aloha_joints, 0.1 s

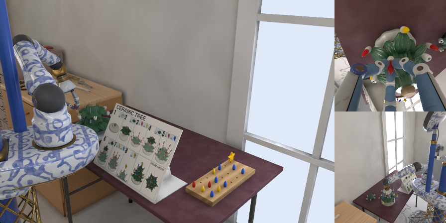R joints -107 60 -44 77 21 62 68, 203 512 903, 28 -18 -94, 96 1 28, 8, tips 0 -11 146, 10 6 146, -12 7 146. Torso joints 572. Base. Camera 25 -1152 1514, 37 85 -37, 92 -40 1
[-1.872, 1.045, -0.759, 1.340, 0.372, 1.085, 1.194, 0.06, 0.000, -0.011, 0.146, 0.010, 0.006, 0.146, -0.012, 0.007, 0.146, 0.572, 0.000, 0.000, 0.000]

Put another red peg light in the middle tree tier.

[-1.875, 1.052, -0.760, 1.346, 0.371, 1.071, 1.199, 0.00, 0.000, -0.003, 0.142, 0.000, 0.000, 0.140, -0.001, 0.001, 0.140, 0.572, 0.000, 0.000, 0.000]
